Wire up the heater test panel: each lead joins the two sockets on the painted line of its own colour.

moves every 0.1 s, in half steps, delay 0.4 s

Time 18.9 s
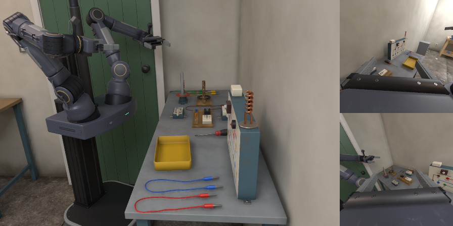C520 R437535548573513567566512426110e340513563 L485555665548517414412500452110e392512687

hold
B501497505
B504489518
B508478535
B512469549
B515463559
B516460565
B516459567
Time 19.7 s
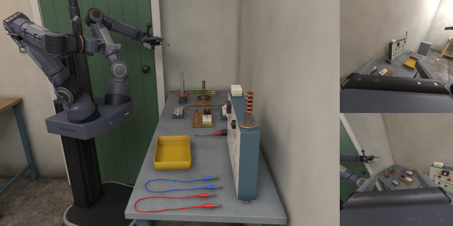C520 R441534547569513571570511430110e343513556 L482555666552517416415500447110e388512682

B515462562
B513468552
B510476539
B505487522
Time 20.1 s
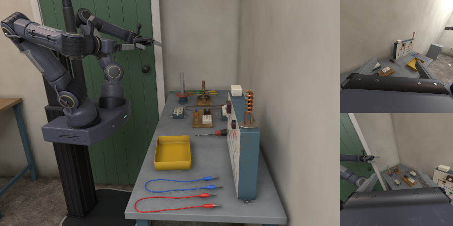C520 R454534539554513583582512444110e357513531 L472555664567517428427500432110e376512663

hold
hold
hold
hold
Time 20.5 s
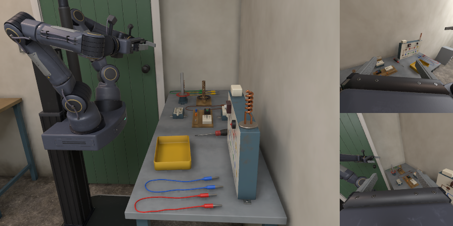C520 R464535536544513589589512455110e368513516 L466555662575517437436500423110e371512650

hold
hold
hold
hold
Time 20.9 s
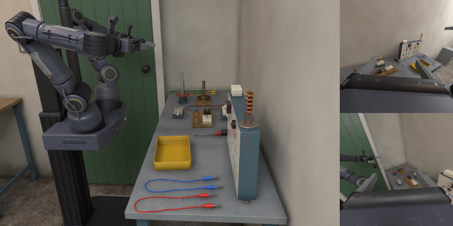C520 R463534537544513589589512455110e368513516 L466555663575517437436500424110e371512650

L501500503
L508502507501496503500
L521504513503494505500
L532508519504490508500
L541510529506486508500
L551512536505482510500
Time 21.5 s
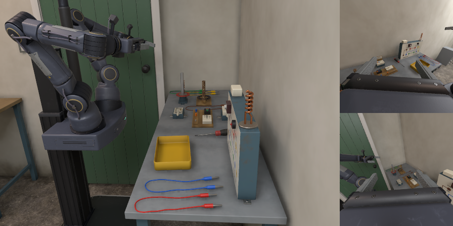C520 R463535537544513589588512455110e368513516 L467555664576518437436500423110e372512650

L561514544507478511500
L569518551508476513500
L576518555506474513500
L584518562506470513500e556486521
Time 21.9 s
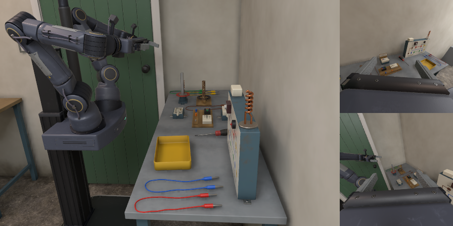C520 R463535537544513589588512455110e368513516 L475557669580525446444499417110e377510653

L589520566507466511500e558488522
L591522569505464510500e559492526
L595522570503460510500e563496532
L598522573501458509500e566500537
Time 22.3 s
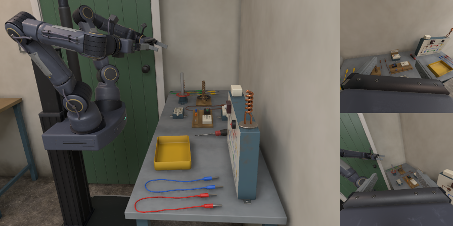C520 R463535537544513589588512455110e368513516 L492561681586535463461499408110e387507658

L594522572500458506500e567504540
L592526571497454503500
L586530569493452502500
L577532564490452503500
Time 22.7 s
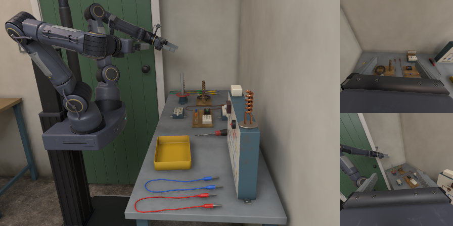C520 R463535537544513589588512455110e368513516 L512566696590543489488499401110e401506665

L569536564487450502500e567528550
L558540560484448499500e562536555
L544546563481444500500e559542556
L534550560480446502500e560546554
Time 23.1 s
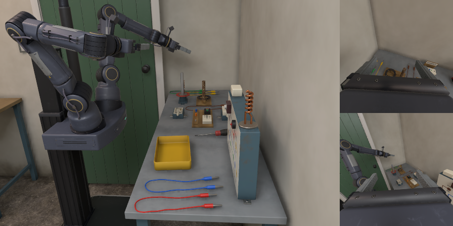C520 R464535537544513589588512455110e368513516 L531573711587546517522494403110e416509674

L521554568480444502500e556554559
L503558577480444502500e549560561
L486564580479442506500e540568562
L471568574478442507500e533572560
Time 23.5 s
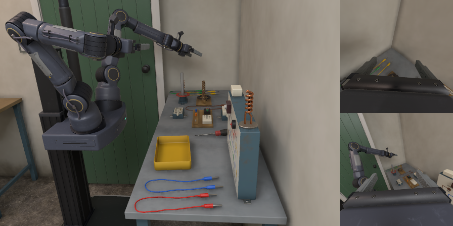C520 R464535537544513589588512455110e368513516 L542583725574551543558482421110e430518686

L457572566476444509500e526572555
L447572556473446510500e519570551
L438572547473448512500e512570546
L433572536472450514500e507568541
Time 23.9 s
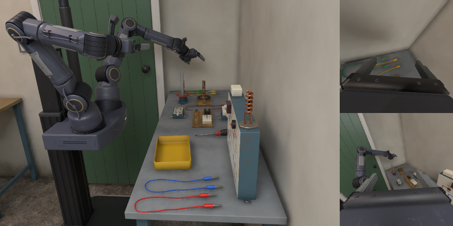C520 R464535537544513589588512455110e368513516 L541598741549562561586475456110e439533700

L430568527472454514500e502566539
L430562519474458514500e497562533
L435552512477464513500e495554526
L440544503477468511500e492548523
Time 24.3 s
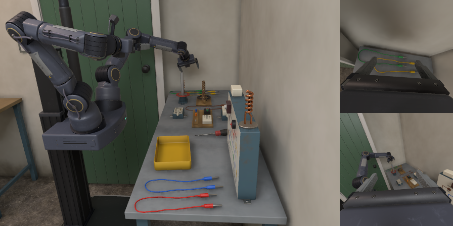C520 R464535537544513589588512455110e368513516 L528614752519578560598478498110e442548710

L448536499480474510500e494540519
L456530500484478509500e496534513
L467522497487484506500e499526510
L476514496490488505500e500518506
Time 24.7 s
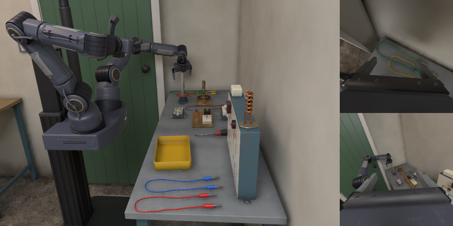C520 R464535537544513589588512455110e368513516 L514626754495589545595490529110e441560716

L486506497e497508503
hold
hold
hold
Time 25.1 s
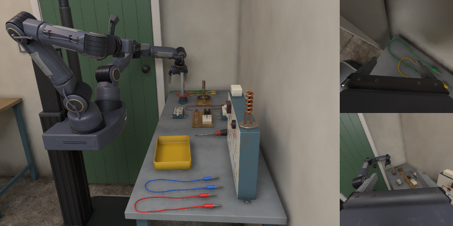C520 R464535537544513589588512455110e368513516 L507632754485593534591499542110e440566719

hold
hold
L497494497
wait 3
L485512506505494504478
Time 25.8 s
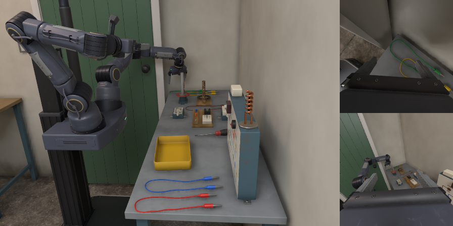C520 R464535537544513589588512455110e368513516 L506632754484593534591500542110e439566719

L472528514511488506460
L462542519516484510460
L459546522518482510460
L465538516515484507460
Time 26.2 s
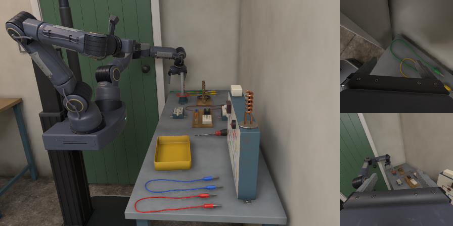C520 R464535537544513589588512455110e368513516 L506632754484593534590500543110e439566719

L475524511509488505460
L486512504505494504466
hold
hold
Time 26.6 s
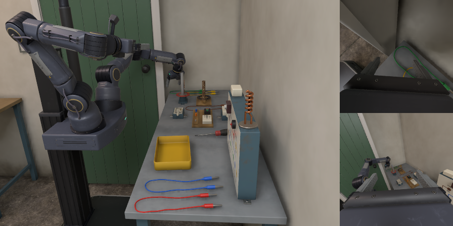C520 R464535537544513589588512455110e368513516 L498642758473587542584500554077e440570720

L498496499
hold
hold
hold
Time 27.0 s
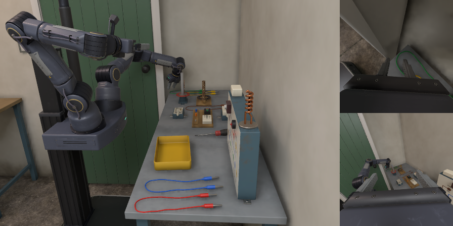C520 R464535537544513589588512455110e368513516 L496644759469585543582500557036e440571720

L497522503500500500493
L493544508500500500488
L492550510
L496540507
L497522503
hold
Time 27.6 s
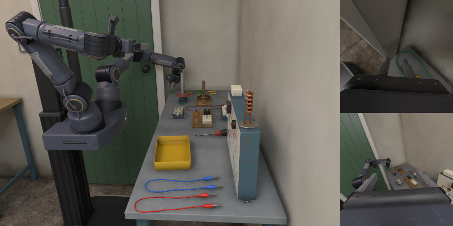C520 R464535537544513589588512455110e368513516 L495648760469585543582501557036e441574720

hold
L498500499500500500476
hold
hold
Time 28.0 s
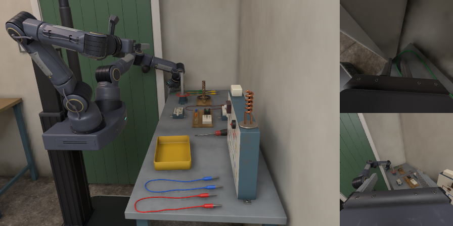C520 R464535537544513589588512455110e368513516 L495654762469585543582500557024e441577720

hold
hold
hold
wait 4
L499480502500506500500
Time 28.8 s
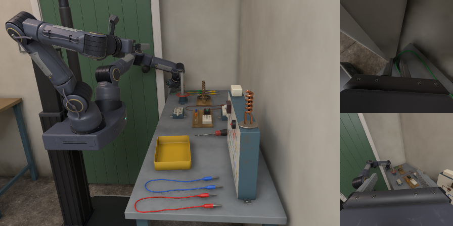C520 R464535537544513589588512455110e368513516 L495654762470585544582500557005e441577720

L503454505500512500500
L508424507500518500500e481460500
L513410506500522500500
L516398508500524500500
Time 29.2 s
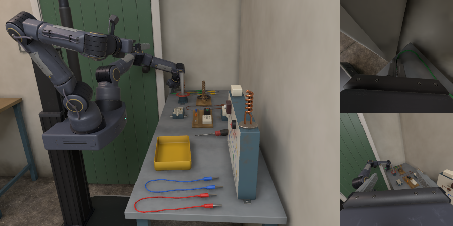C520 R464535537544513589588512455110e368513516 L495654762470585544582500557002e441576720

L521396507500526500500
L525396506500528500500
L532398505500530500500
L537400504500532500500e498466487
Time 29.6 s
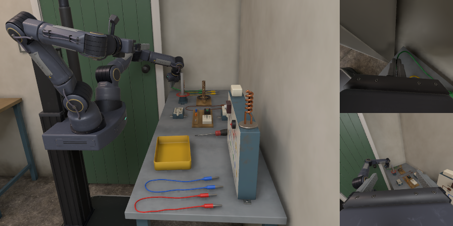C520 R464535537544513589588512455110e368513516 L497638763476585548590500544002e437565720

L540402501501534498500e498468487
L542400501501536498500e503470486
L542400501500536500500
L538402500500536500500
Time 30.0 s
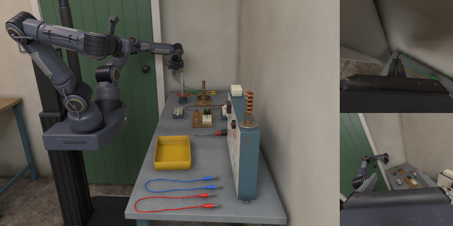C520 R464535537544513589588512455110e368513516 L504616765487585551597501524002e436556716

L535402497500534500500
L517400493498526499500
L499396489496518501500
L480398485496514501500
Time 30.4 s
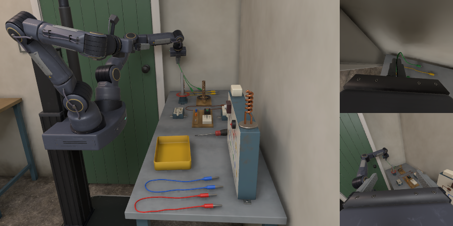C520 R464535537544513589588512455110e368512516 L513595765501585553600500497002e437549713

L470406475493512502500
L463420460493510502500
L464438445491510501500
L468458451493508502500
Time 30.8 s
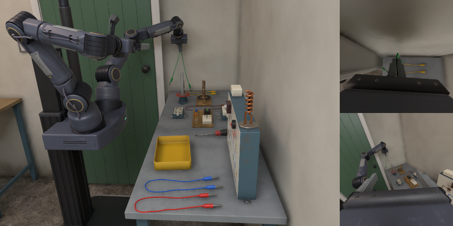C520 R464535537544513589588512455110e368512516 L516573764511586549598500479002e439543708

L477474463495506503500
L488488479
hold
L498498499
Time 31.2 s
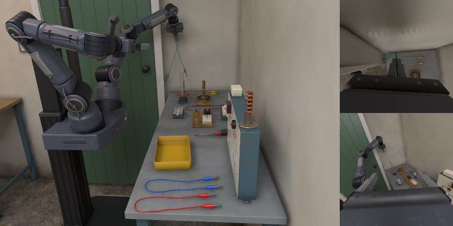C520 R464535537544513589588512455110e368512516 L509557755514589544596500471002e433535705

hold
hold
hold
hold
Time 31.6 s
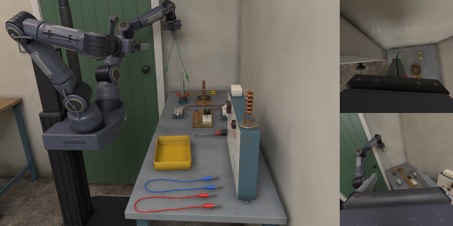C520 R464535537544513589588512455110e368512516 L507555751513590542595500469002e431533704

hold
hold
hold
hold
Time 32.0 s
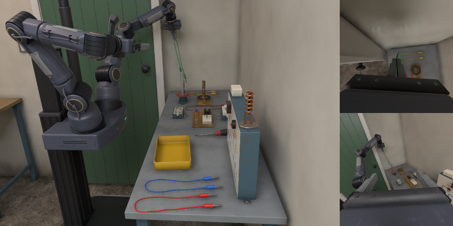C520 R464535537544513589588512455110e368512516 L507555751513590542595500469002e431533704

hold
hold
hold
hold
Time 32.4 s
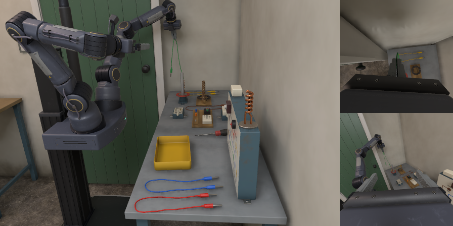C520 R464535537544513589588512455110e368512516 L507555751513590542595500469002e431534704

hold
hold
hold
hold
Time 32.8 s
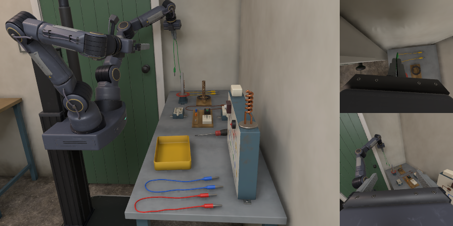C520 R464535537544513589588512455110e368512516 L507555751513590542595500469002e431534704

hold
hold
hold
hold
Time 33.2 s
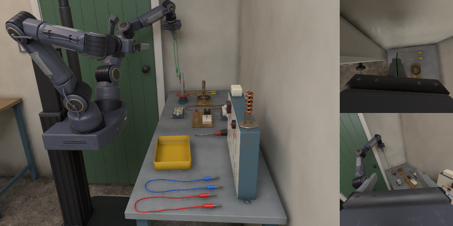C520 R464535537544513589588512455110e368512516 L507555751513590542595500469002e431534704

hold
hold
hold
hold
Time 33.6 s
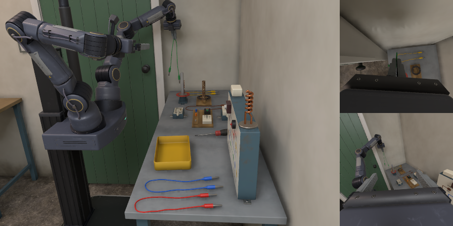C520 R464535537544513589588512455110e368512516 L507555751513590542595500469002e431534704

hold
hold
hold
hold
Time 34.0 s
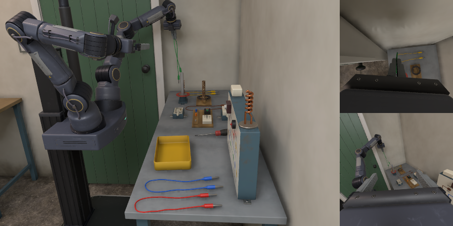C520 R464535537544513589588512455110e368512516 L507555751513590542595500469002e431534704

hold
hold
hold
hold
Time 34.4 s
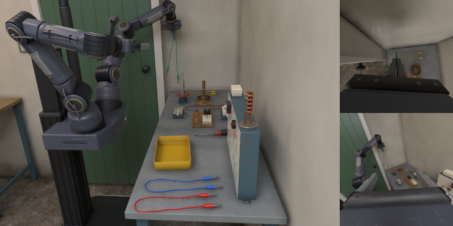C520 R464535537544513589588512455110e368512516 L507555751513590542595500469002e431534704

hold
hold
hold
hold
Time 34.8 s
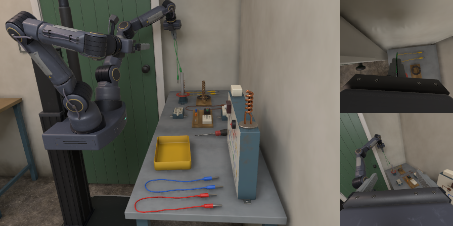C520 R464535537544513589588512455110e368512516 L507555751513590542595500469002e431534704

hold
hold
hold
hold
